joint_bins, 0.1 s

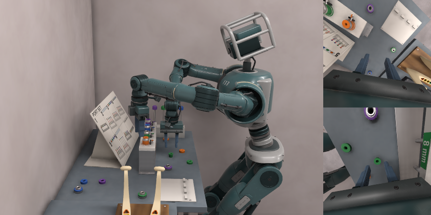R joints 102 0 -116 96 -79 64 -7, 369 56 827, -1 0 -100, 99 14 -1, 39. L joints 121 58 -116 94 -74 90 -119, 472 336 997, 1 -1 -100, -48 88 -1, 45. Torso joints 336. Base. Camera 189 1678 1525, 14 -95 -29, -99 -15 2

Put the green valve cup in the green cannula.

126 127 127 127 127 127 128 91 128 128 128 128 128 128 128 104 128 128 128 128
